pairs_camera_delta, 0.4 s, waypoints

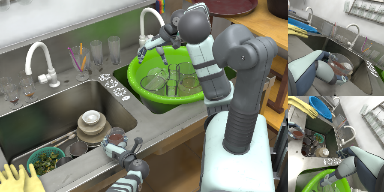R 34 -131 1279, 3 76 65, -98 -9 16, 81, tips 13 -10 103, 18 89 104, 3 90 105, -11 90 102. L -106 161 1281, 5 -43 90, 100 1 -5, 52, tips 13 -7 104, 17 -72 105, 4 -71 105, -10 -71 102. Camera 1257, -3 -76 -65

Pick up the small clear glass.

R: position x=+0 y=+0 z=+0 rotation rx=+0.1 ry=+0.0 rz=+0.0 | L: position x=+0 y=-4 z=-2 rotation rx=-0.5 ry=+0.3 rz=+0.1 grip=-15 thumb thumb_x=+1 thumb_y=-22 thumb_z=-3 index index_x=+0 index_y=+14 index_z=-1 middle middle_x=+0 middle_y=+9 middle_z=-1 ring ring_x=+0 ring_y=+3 ring_z=+0
